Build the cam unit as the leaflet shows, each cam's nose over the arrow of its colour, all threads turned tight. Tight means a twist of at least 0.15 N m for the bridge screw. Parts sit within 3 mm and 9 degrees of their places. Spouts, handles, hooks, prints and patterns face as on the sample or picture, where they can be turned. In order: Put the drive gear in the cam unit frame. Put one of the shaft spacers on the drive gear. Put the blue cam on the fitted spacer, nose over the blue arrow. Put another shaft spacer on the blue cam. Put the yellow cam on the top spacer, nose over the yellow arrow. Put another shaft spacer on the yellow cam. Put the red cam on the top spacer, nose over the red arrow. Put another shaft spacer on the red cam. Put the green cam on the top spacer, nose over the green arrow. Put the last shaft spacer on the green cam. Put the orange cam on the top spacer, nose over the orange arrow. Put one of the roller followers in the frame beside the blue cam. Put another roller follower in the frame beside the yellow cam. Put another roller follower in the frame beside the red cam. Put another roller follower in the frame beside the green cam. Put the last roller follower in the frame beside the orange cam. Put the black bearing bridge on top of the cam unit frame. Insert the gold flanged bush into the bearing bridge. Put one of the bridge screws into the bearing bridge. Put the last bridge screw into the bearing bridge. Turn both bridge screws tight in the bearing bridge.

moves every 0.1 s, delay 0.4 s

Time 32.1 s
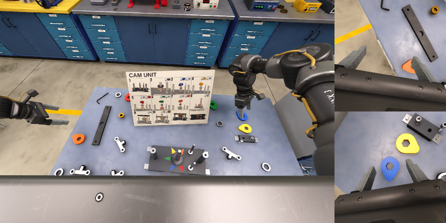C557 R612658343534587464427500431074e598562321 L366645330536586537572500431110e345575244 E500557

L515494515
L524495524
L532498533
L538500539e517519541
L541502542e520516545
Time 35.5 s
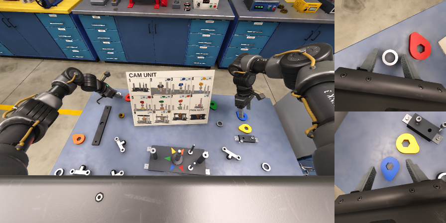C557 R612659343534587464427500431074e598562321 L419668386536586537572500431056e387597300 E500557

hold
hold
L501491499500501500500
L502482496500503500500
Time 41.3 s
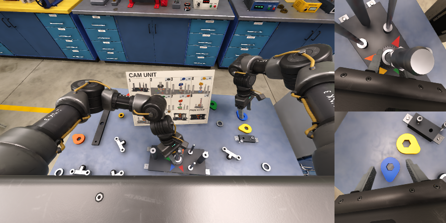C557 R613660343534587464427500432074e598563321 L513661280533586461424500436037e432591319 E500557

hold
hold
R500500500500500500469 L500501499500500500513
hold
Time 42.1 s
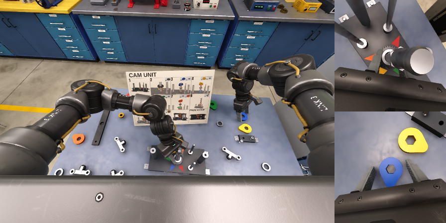C557 R614668343534587463426500432069e595570321 L513661280533586461424500436037e431591319 E500557

L500500500
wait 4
R499500499
hold
hold
hold
R500493500500498500500 L500494500
R499486500500495500500 L500486500500499501500
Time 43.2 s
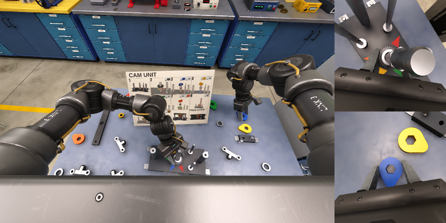C557 R614668342534587463426500432055e595570321 L513662280533586461424500436050e431591318 E500557

R495479500500489500500 L499473502501497501500
R491477500500484500500 L496464504501493502500
R485477500500480500500 L486459514502489504500
R481480499500479500500 L475461525502485505500
R477484499500479500500e495477505 L465468533502483505500
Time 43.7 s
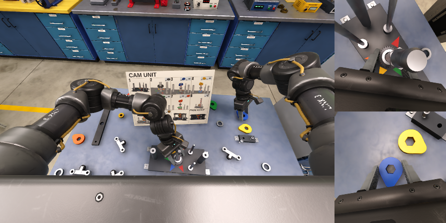C557 R614665342535587464429500430055e597567321 L513659280533586461424500435050e432590319 E500557

R475487499499480500500e487476506 L458477537502482505500
R474490499499480500500e485479507 L454487537502483504500
R475494498500481500500 L452492536502483503500
R481499498500485500500 L451497534502482503500
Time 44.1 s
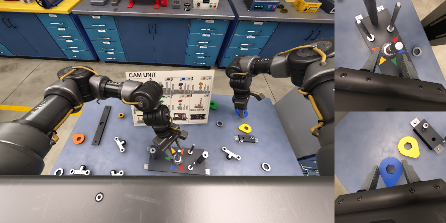C557 R608657342543587475449500414055e601557321 L508644286534589468434498425050e426578323 E500557

R488502499500490500500 L450498534502482503506
R494504500500495500500 L449502532502482502500
R498502500500498500500 L448504531502482502500e450492473
L446506528502482501500
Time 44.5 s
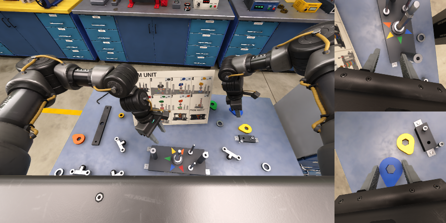C557 R598652342549587488476500403055e596549323 L490637301536591479455497411050e406569321 E500557

L446507527502482500500
L445509525502482500500
L446509524502482500500
L445511522502482499500
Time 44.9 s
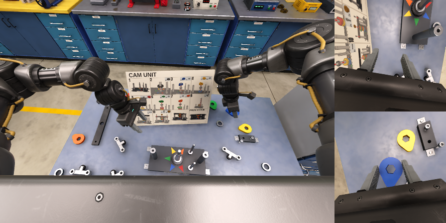C557 R595653342550586492485500401055e594549323 L469637314537593491480499402056e384566311 E500557

L444512521502481498500
L444513518502482497500
L444513517502482497500
R500500500 L444514514502482497500
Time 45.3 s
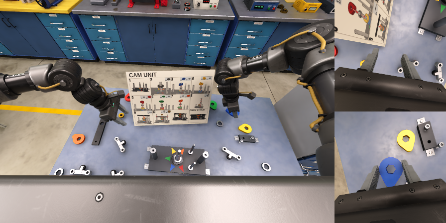C557 R595653342550586492485500401055e594549324 L447641325537593503505501400056e367565297 E500557

L444515513502482496500e482497467
L444516511502483495500
L445517509502483495500
L452518506502485496500
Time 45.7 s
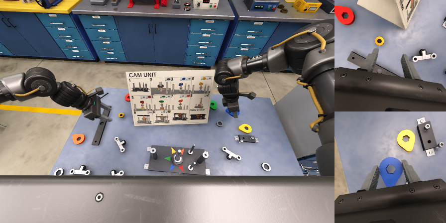C557 R595653342550586492485500401055e594549324 L424646332539591515531503405056e355566281 E500557

L461516504501487496500
L474513502501491497500
L486510500501495498500
L495505500
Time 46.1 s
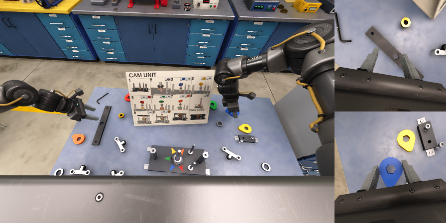C557 R595653342550587492485500401055e594550323 L401653337539588527553502415056e349566268 E500557

L499501500500499500500
hold
L500500500
hold
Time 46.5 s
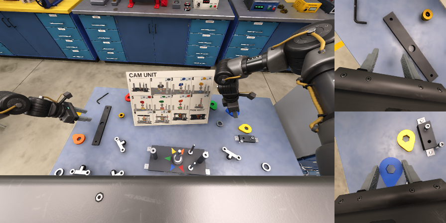C557 R595653342550586492485500401055e594550323 L389658338539586533564500423056e347567263 E500557

B497500501
B488500503
B474500506
B461500509
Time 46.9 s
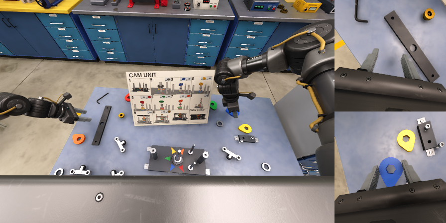C557 R595653342550586492485500401055e594550324 L388659338539586533565500424056e347567263 E500557

B450499512
B442499515
B437499515
B436499514
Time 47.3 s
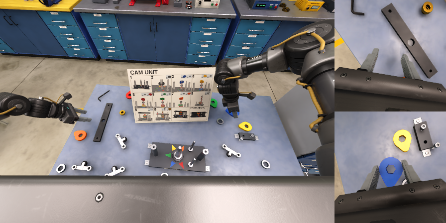C558 R595654341550586492485499401055e594549323 L388659337539586533565500424056e347567263 E500557

B436499514
B442499513
B451500511
B461500509
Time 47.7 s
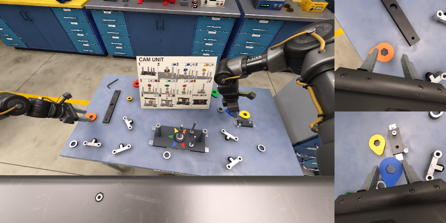C557 R595653342550586492485500401055e595550327 L389659338539586533565500424056e348567267 E500557

B474500507
B488500504
hold
hold
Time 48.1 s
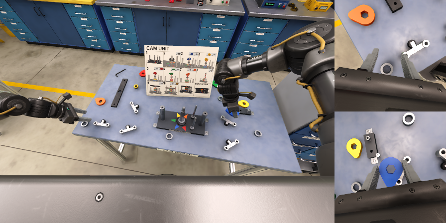C557 R595653342550586493485500401055e594550327 L388658339539586534565501424056e347567267 E500557

hold
hold
hold
R499493499500497500500 L498498499500497500500
